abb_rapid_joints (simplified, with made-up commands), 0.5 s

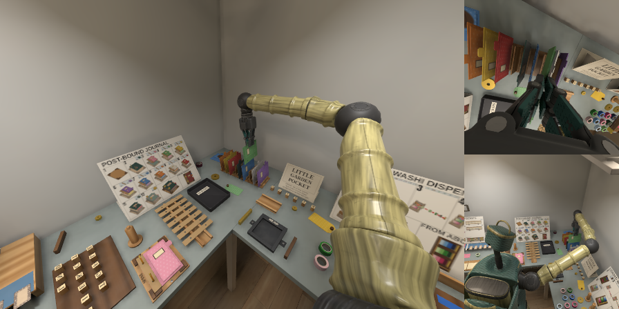R joints 125 53 53 78 -70 -98 -97, 787 -527 245, -17 -7 -98, -90 -40 18, 4. Torso joints 559. Base. Head -29 30. Camera 129 -45 633, 76 -42 -50, -49 -87 0
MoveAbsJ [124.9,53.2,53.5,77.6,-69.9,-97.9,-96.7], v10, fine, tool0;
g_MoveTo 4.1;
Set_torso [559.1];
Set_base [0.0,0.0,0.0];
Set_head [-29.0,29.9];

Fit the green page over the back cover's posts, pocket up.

MoveAbsJ [127.7,50.8,53.5,87.2,-59.5,-98.2,-62.8], v300, fine, tool0;
g_MoveTo 0.0;
